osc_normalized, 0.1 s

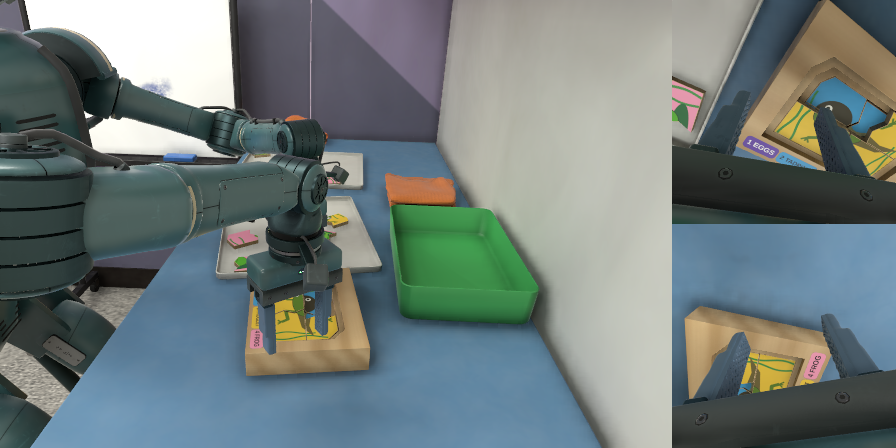R 459 -196 97, 0 0 -100, -89 -46 0, 66. L 473 49 83, 1 0 -100, 36 -93 0, 60. Base. Camera 454 -728 498, 9 90 -42, 100 -9 3

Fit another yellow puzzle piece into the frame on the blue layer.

[0.025, 0.106, 0.007, 0.000, 0.000, 0.000, -0.21, -0.025, 0.172, 0.006, 0.004, -0.007, 0.102, -0.02, 0.000, 0.000, 0.000]
